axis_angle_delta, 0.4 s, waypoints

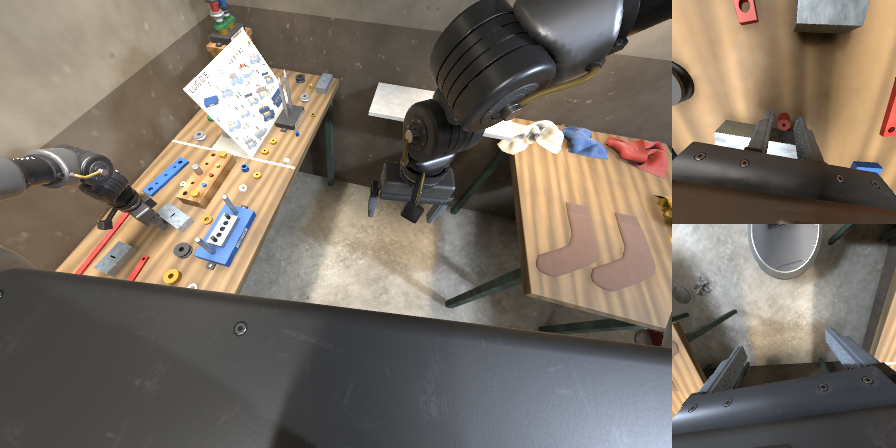R 375 -96 298, 0 0 -100, 0 100 0, 110. L 418 649 18, 0 0 -100, 46 89 0, 30. Base. Camera 115 8 702, 48 6 -88, 12 -99 0

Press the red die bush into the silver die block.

right position: 0.0 0.0 0.0
left position: 0.1 0.0 0.1; rotation: -0.18 -0.71 0.69 0.1; gripper: 0.0
base: 0.0 0.0 0.0
